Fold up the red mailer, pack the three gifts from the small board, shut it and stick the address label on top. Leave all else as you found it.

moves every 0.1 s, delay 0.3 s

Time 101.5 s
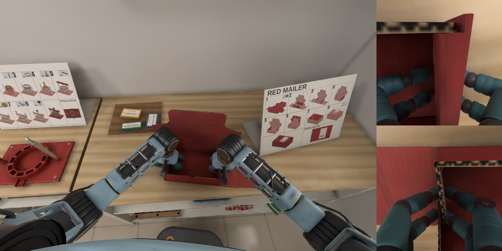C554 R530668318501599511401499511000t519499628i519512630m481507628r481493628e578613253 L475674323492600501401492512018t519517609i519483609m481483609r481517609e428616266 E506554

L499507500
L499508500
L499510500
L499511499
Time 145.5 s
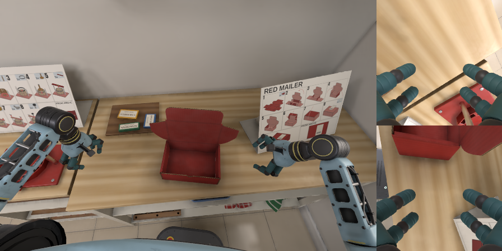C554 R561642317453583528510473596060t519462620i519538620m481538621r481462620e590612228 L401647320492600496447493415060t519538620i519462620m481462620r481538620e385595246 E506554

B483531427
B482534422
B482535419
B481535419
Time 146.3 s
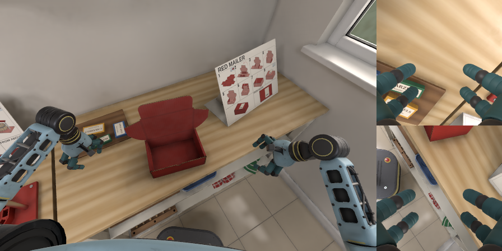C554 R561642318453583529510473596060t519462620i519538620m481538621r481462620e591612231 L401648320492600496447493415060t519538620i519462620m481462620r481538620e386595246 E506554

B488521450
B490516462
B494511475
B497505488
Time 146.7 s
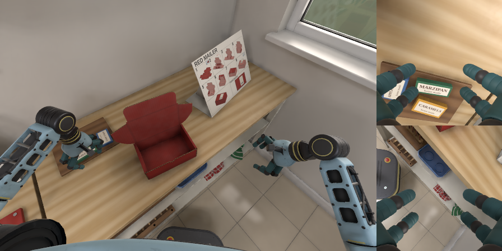C554 R561642318453583529510473596060t519462620i519538620m481538621r481462620e591612229 L401648320493600496447493415060t519538620i519462620m481462620r481538620e386595247 E506554

hold
hold
hold
hold
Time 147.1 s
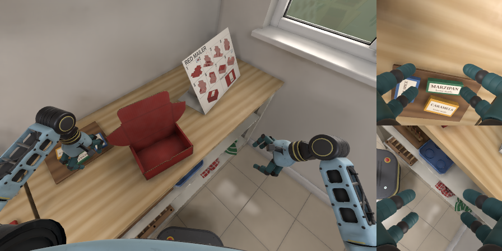C554 R562642318453583529510473596060t519462620i519538620m481538621r481462620e590612227 L401648320493600496447493415060t519538620i519462620m481462620r481538620e386595249 E506554

hold
hold
hold
hold
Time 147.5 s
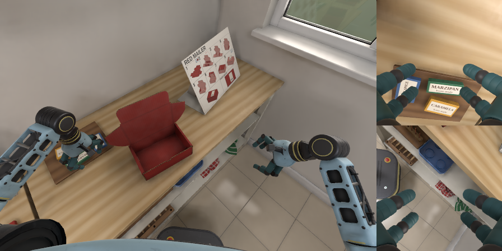C554 R561642317453583529510473596060t519462620i519538620m481538621r481462620e590612227 L401648320492600496447493415060t519538620i519462620m481462620r481538620e385595248 E506554

L491499504501492500500
R500500500500501500500 L481499508501484499500
L472500512502478499500
L468500514502475499500
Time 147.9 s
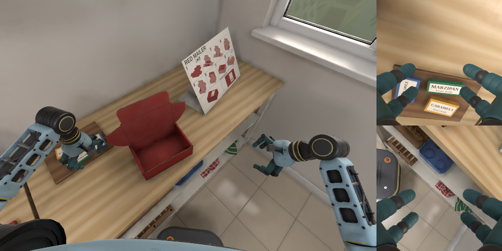C554 R561642317453583529510473596060t519462620i519538620m481538621r481462620e590612227 L401648320492600496447493415060t519538620i519462620m481462620r481538620e385595248 E506554

L467500515502474499500
L467499514502474500500
L468499514502474500500
L468499514502474500500
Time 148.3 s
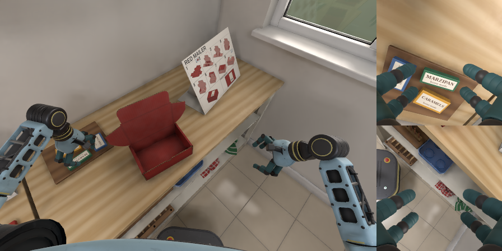C554 R561642318453583529511473596060t519462620i519538620m481538621r481462620e590612227 L393648324495600496467495406060t519538620i519462620m481462620r481538620e386596250 E506554

L468500514502474499500
L468500514502473499500
L468499515502473500500
L467499515502473500500
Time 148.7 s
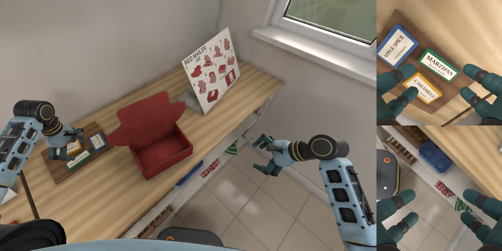C554 R561642318453583529511473596060t519462620i519538620m481538621r481462620e590612227 L383648329497600496495496400060t519538620i519462620m481462620r481538620e387597254 E506554

L467499515502474500500
L468499514502474500500
L468499514503474500500
L469499513503475500500
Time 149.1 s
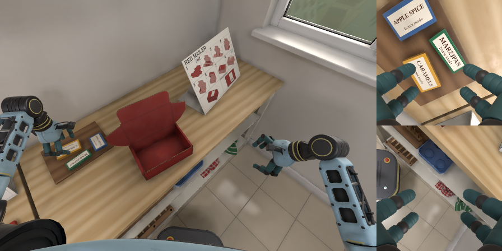C554 R561642318453583529511473596060t519462620i519538620m481538621r481462620e590612227 L373648334499600497523497403060t519538620i519462620m481462620r481538620e388596259 E506554

L477498510502482501500
L487498505501489501500
hold
hold
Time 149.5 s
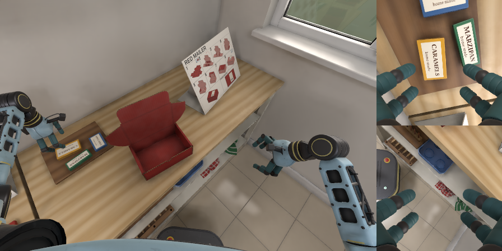C554 R561642318453583529511473596060t519462620i519538620m481538621r481462620e590612227 L363648338501600499549499413060t519538620i519462620m481462620r481538620e389594266 E506554

L500499499
hold
hold
hold
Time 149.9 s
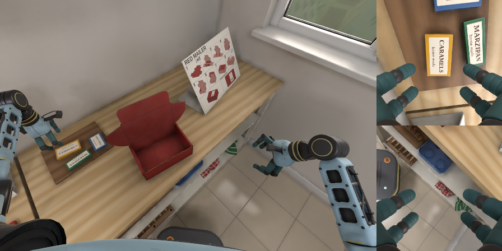C554 R561642318453583529511473596060t519462620i519538620m481538621r481462620e590612227 L361648339500600500554500416060t519538620i519462620m481462620r481538620e390593268 E506554

Lt500504503i500496503m500496503r500504503
Lt500513509i500487509m500487509r500513509
Lt500520510i500480510m500480510r500520510
Lt500519507i500478507m500478507r500522507
Lt500511503i500487504m500487504r500513504
Lt500508501i500491501m500491501r500509501
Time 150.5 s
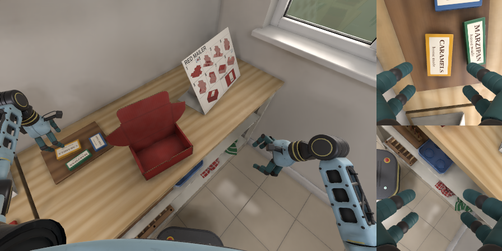C554 R561642318453583529511473596060t519462620i519538620m481538621r481462620e590612227 L361648339500600500554500416077t519547627i519454626m481454626r481546626e390593268 E506554

hold
hold
hold
Rt500496503i500504504m500504503r500496503
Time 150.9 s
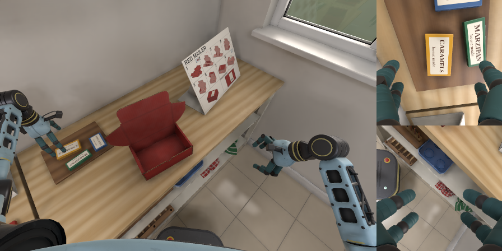C554 R561642318453583529511473596060t519462620i519538620m481538621r481462620e590612227 L361648339500600500554500416112t519565631i519435631m481435631r481564631e390593268 E506554

Rt500487508i500513509m500513508r500487508
Rt500480510i500520510m500519510r500480510
Rt500481507i500522507m500522507r500478507
Rt500489504i500513504m500513504r500487504
Rt500492501i500509501m500509501r500491501
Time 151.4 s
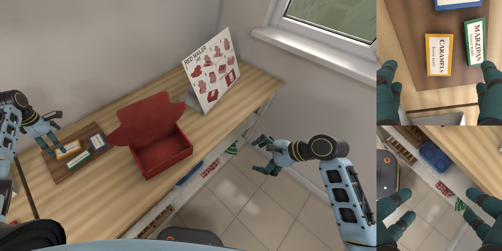C554 R561642318453583529511473596077t519453626i519546626m481547626r481454626e590612227 L361648339500600500554500416112t519566632i519434631m481434631r481566631e390593268 E506554

hold
hold
Rt500506500i500494500m500494500r500506500 L501507499t500494500i500506500m500506500r500494500
Rt500512500i500488500m500488500r500512500 L502515500t500488500i500512500m500512500r500488500
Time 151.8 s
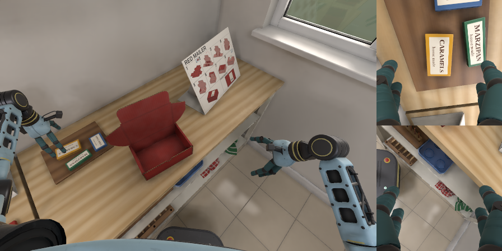C554 R561642318453583529511473596112t519435632i519565631m481565631r481435631e590612227 L361648339500600500554500416112t519566632i519434631m481434631r481566631e390593268 E506554

Ri500488500m500489500r500511500 L502522500i500512500m500511500r500489500
Rt500510499i500489499m500490499r500511499 L502524501t500490499i500511499m500511499r500489499
Rt500510500i500489500m500490500r500511500 L502525501t500490500i500511500m500511500r500489500
Rt500511500i500489500m500489500r500511500 L502525501t500497500i500505501m500505501r500495501
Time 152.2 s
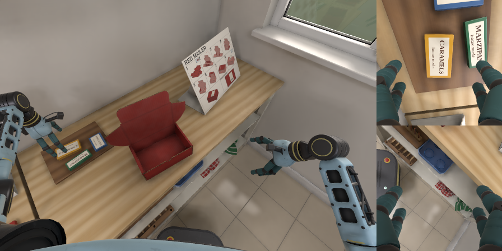C554 R561642318453583529511473596099t519443632i519558632m481558632r481442632e590612227 L361650339500600500554500416099t519557632i519442631m481442632r481558632e390594269 E506554

Rt500511500i500488500m500489500r500512500 L502525500t500487500i500522500m500521500r500479500
Rt500511500i500489500m500489500r500511500 L502524500t500498500i500505500m500504500r500496500
Rt500511500i500488500m500489500r500511500 L501524500t500486499i500521498m500521498r500479498
Rt500512500i500488500m500489500r500512500 L501523500t500503499i500493499m500494499r500506499
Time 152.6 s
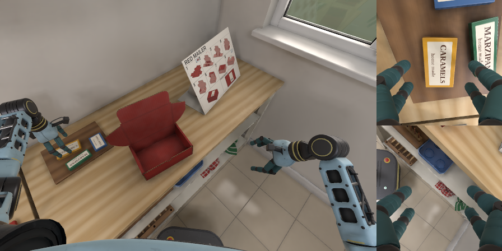C554 R561642318453583529511473596073t519456631i519545631m481546631r481455631e590612227 L361658340500600499554499416079t519548632i519453632m481453632r481547632e392595270 E506554

Rt500505500i500490500m500488500r500511500 L501517499
Rt500506500i500495500m500495500r500505500 Li500487500m500488500r500512500
Ri500496500m500495500r500504500 Li500494500m500494500
Rt500507498i500491498m500492498r500509498 Lr500502500
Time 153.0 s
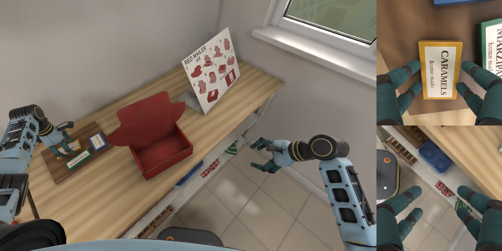C554 R561642318453583529511473596045t519470631i519531631m481533631r481468631e590612227 L361666340500600499554499416061t519541631i519463631m481463631r481537631e394596273 E506554

Rt500502499i500498499m500498499r500502499
Rt500499500i500501500
Rm500502501r500497501 Lt500493501i500505500m500505500r500495500
Lt500487501i500511500m500511500r500489500
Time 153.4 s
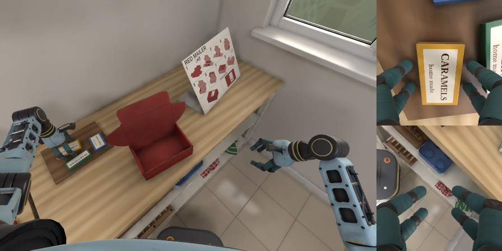C554 R561642318453583529511473596032t519476631i519524631m481525631r481476631e590612227 L362668340500600500554500416074t519545631i519455631m481455631r481545631e395596273 E506554

Li500511500m500511500r500489500
Lt500495499
Lt500484496i500525494m500525494r500475494
Lt500474492i500540486m500539486r500461486
Lt500473491i500542484m500541484r500460484
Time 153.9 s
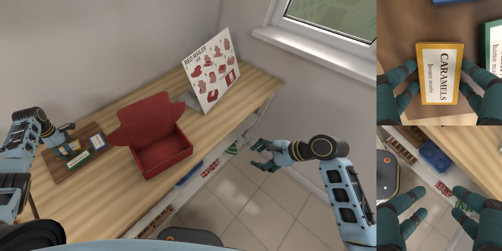C554 R561642318453583529511473596036t519474631i519526631m481527631r481474631e590612227 L362668340500600500554500416056t519535632i519463631m481463631r481537631e395596273 E506554

Lt500477494i500537488m500536488r500465488
Lt500480495i500532490m500532490r500470491
Lt500483496i500529492m500528492r500473493
Lt500484497i500527493m500526493r500476494
Lt500485497i500525494m500524494r500477494
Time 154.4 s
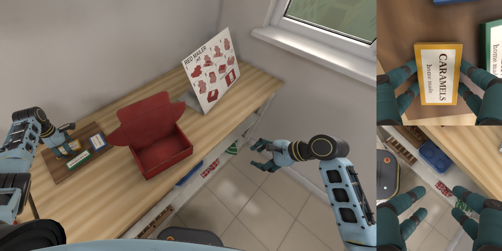C554 R561642318453583529511473596036t519474631i519526631m481527631r481473631e590612227 L361668340500600500554500416052t519533630i519465631m481465631r481534631e395596273 E506554

Lt500486497
L501497499i500524495r500478495
L501488499i500524494
L501475499t500485497i500525494r500476494
L502455498
L505441496500502500500
L519440487500507500500
L535448478500513500500
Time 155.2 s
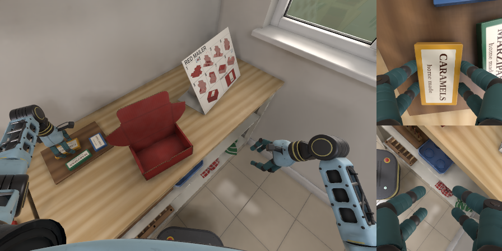C554 R561642318453583529511473596036t519474631i519526631m481527631r481473631e590612227 L362664340500600500554500416052t519533630i519465631m481465631r481534631e394596272 E506554

L551465468500518499500
L561480461499522499500
L566491458499524499500
L568497457499526499500
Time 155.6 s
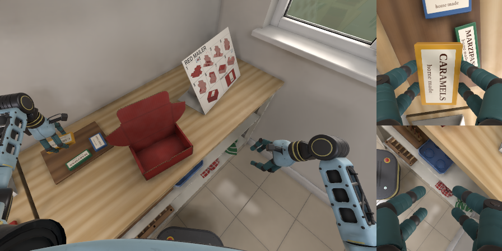C554 R561642318453583529511473596036t519474631i519526631m481527631r481473631e590612227 L367647337499600501548501412052t519533630i519465631m481465631r481534631e390596264 E506554

L569498457499526499500e500504460
L569499456498526499500e495497464
R500499499501500500500 L569499456498526498500e495494468
L569499456498526498500
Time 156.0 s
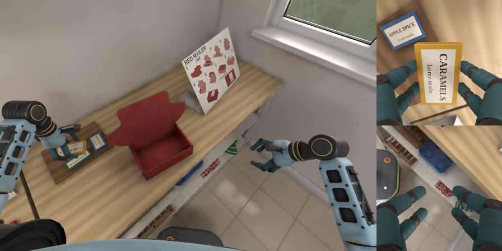C554 R561642318453583529511473596036t519474631i519526631m481527631r481473631e590612227 L387644325498600501524502403052t519533630i519465631m481465631r481534631e389600250 E506554

L570499458499526498500
R501500499 L571499461499526498500
L571499473499526499500
L571499487499527499500e499502527
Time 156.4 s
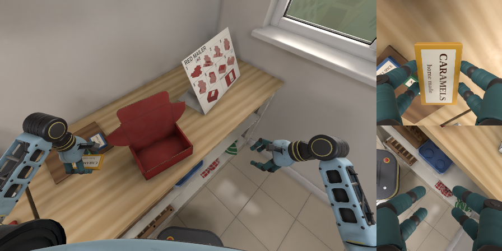C554 R561642318453583529511472596036t519474631i519526631m481527631r481473631e590612227 L407644312499600501497501400052t519533630i519465631m481465631r481534631e388599239 E506554

L569499507499527499500e505507549
L567499524499527498500e513509564
L564499537500527498500e525512571
L563498545500527499500e535512571
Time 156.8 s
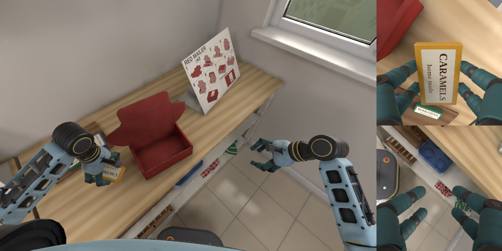C554 R561642318453583529511472595036t519474631i519526631m481527631r481473631e589612227 L429643305499600500470500405052t519533630i519465631m481465631r481534631e389599239 E506554

L562498549501526499500e539506571
L562497550501526499500e545502568
L562497551501526499500e549498563
L561499550501526499500
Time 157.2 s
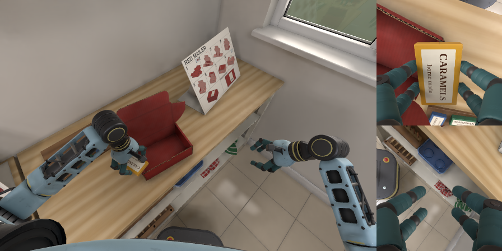C554 R561642318453583529511472595036t519474631i519526631m481527631r481473631e589612227 L448644315499600499444499417052t519533630i519465631m481465631r481534631e395603259 E506554

L555510545501523499500
L547525538501520499500
L531545525
L517558514
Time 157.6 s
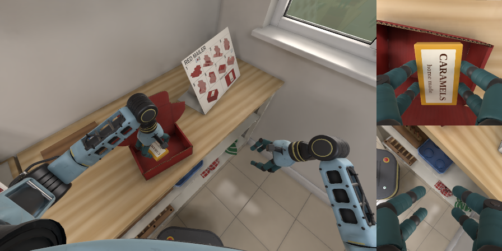C554 R561642318453583529511472595036t519474631i519526631m481527631r481473631e589612226 L467644330499600499424499435052t519533630i519465631m481465631r481534631e409603279 E506554

L506558505
L501550501502502499500
L500536500
L500525499
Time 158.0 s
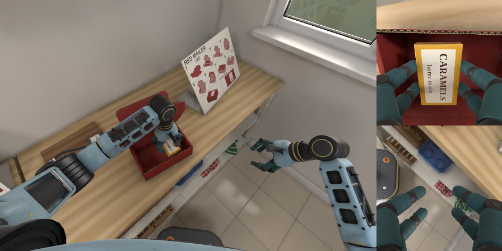C554 R561642317453583529511472595036t519474631i519526631m481527631r481473631e589612226 L476657338499600499416499446052t519533630i519465631m481465631r481534631e421603286 E506554

L500514499501500500500
hold
hold
hold
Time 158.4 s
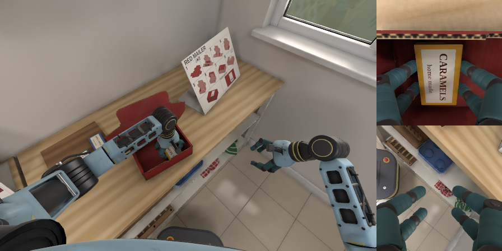C554 R561642318453583529511472595036t519474631i519526631m481527631r481473631e589612226 L477668339500600500415500447052t519533630i519465631m481465631r481534631e424605284 E506554

hold
Le505504496
Le514512487
Le524519479
Le531521474
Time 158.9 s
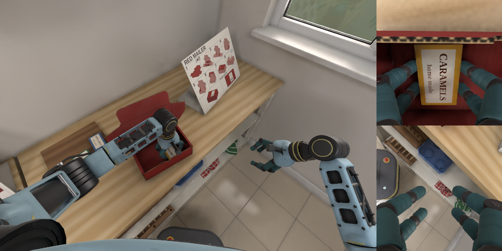C554 R561642318453583529511472595036t519474631i519526631m481527631r481473631e589612226 L477670339500600500416500446052t519533630i519465631m481465631r481534631e424606284 E506554

Le537520473
L499500499e541517473
Le539513476
L499501498
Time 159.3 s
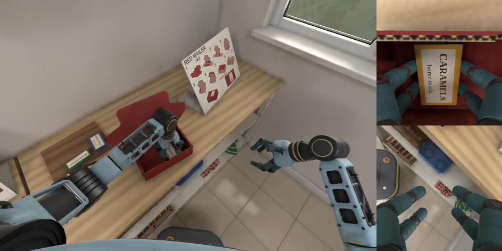C554 R561642318453583529511472595036t519474631i519526631m481527631r481473631e589612226 L477669339501600500415500447052t519533630i519465631m481465631r481534631e429610279 E506554

hold
hold
hold
hold
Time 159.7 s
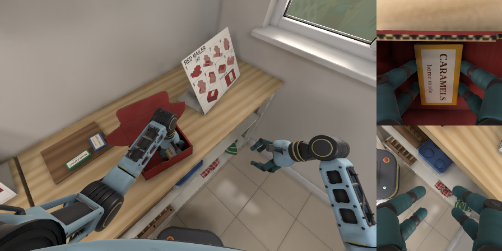C554 R561642318453583529511472595036t519474631i519526631m481527631r481473631e589612226 L477669339501600500416500446052t519533630i519465631m481465631r481534631e440615272 E506554

Lt500487498i500523494m500522494r500478495
Lt500494500i500511499m500510499r500490499
Lt500501500i500499500m500499500r500501500
Lt500502500i500497500m500497500r500502500
Lt500504500i500495500m500496500r500504500
Lt500508500i500493500m500493500r500507500
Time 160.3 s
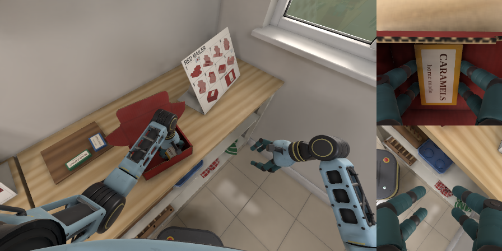C554 R561642318453583529511472595036t519474631i519526631m481527631r481473631e589612226 L477670339500600500416500446053t519534631i519465631m481465631r481534631e442615271 E506554

Li500492500
Lt500504500m500496500
L499499499i500498500m500499500
L499483499i500501500
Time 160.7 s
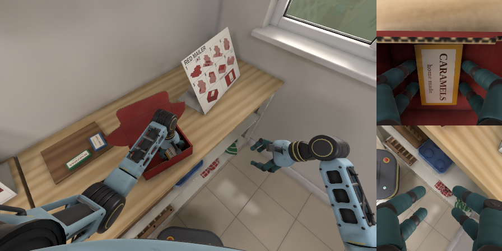C554 R561642318453583529511472595036t519474631i519526631m481527631r481473631e589612226 L477670339500600500416500446065t519541631i519459631m481460631r481540631e442615271 E506554

L499460499i500502500
L499440499
L498429498
L489431489e485495511
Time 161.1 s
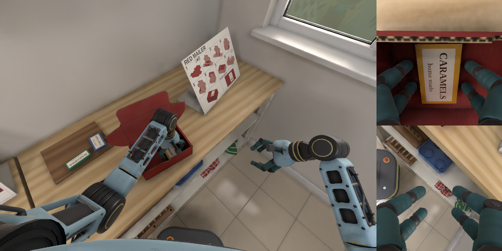C554 R561642318453583529511472595036t519474631i519526631m481527631r481473631e589612226 L477668339500600500416500446071t519543631i519456631m481457631r481542631e442615271 E506554

L478439477500499500500e446488516
L465452462e416482512
L455463451498499500500e405476504
L450470444497499500500e410473492
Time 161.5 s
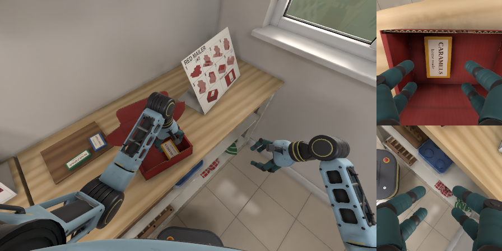C554 R561642318453583529511472595036t519474631i519526631m481527631r481473631e589612226 L476647338500600501416501446070t519543631i519457631m481457631r481543631e440614273 E506554

L449473442e416468483
L449474444497499500500e418459478
L446476448e418445474
L440480457497498500500e417426470
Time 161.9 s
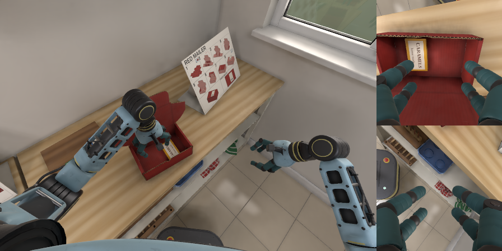C554 R561642318453583529511472595036t519474631i519526631m481527631r481473631e589612226 L463635325500600503417502445070t519543631i519457631m481457631r481543631e415609274 E506554

L433486467e422409464
L431492480498498500500
L434497491
Re499500501 L438499500e476364490
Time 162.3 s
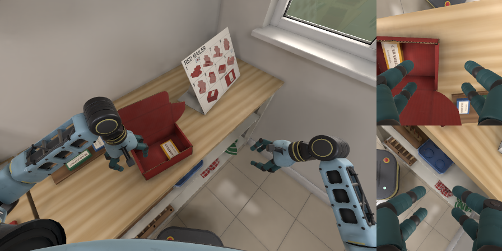C554 R561642318453583529511472595036t519474631i519526631m481527631r481473631e589612227 L446628310500600502417501444070t519543631i519457631m481457631r481543631e389594266 E506554

L437501505499500501500e496369498
L432502509499498501500e508394497
L425502511500497500500
L423504513501497500500
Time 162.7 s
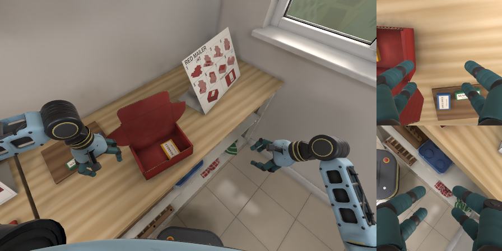C554 R561642318453583529511472595036t519474631i519526631m481527631r481473631e590612227 L427628307500600500418500443070t519543631i519457631m481457631r481543631e372560257 E506554

L426508520501497500500
L436514530
L456521545
R500500500 L475526555501498501500
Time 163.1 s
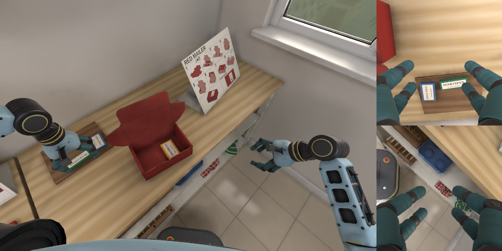C554 R561642318453583529511472595036t519474631i519526631m481527631r481473631e589612227 L404629311501600500419500441070t519543631i519457631m481457631r481543631e374532256 E506554

L489531561e506634515
L498533563500496501500e526630527
L506534565500496502500
L513532564
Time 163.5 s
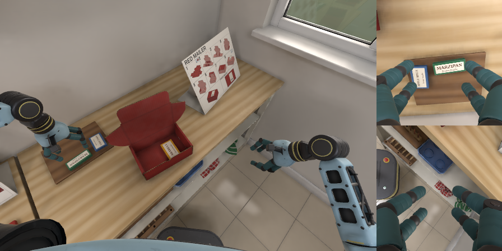C554 R561642318453583529511472595036t519474631i519526631m481527631r481473631e589612227 L391635325501600500419501441070t519543631i519457631m481457631r481543631e372545257 E506554

L514523549
L511512529
hold
hold
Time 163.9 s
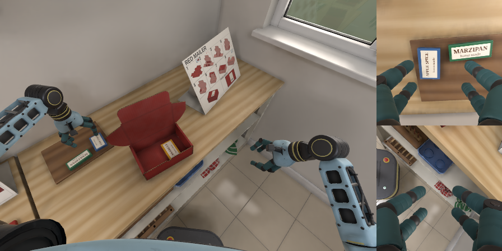C554 R561642318453583529511472595036t519474631i519526631m481527631r481473631e590612227 L391646345502600499422501437070t519543631i519457631m481457631r481543631e381580267 E506554

hold
L501500500
hold
hold
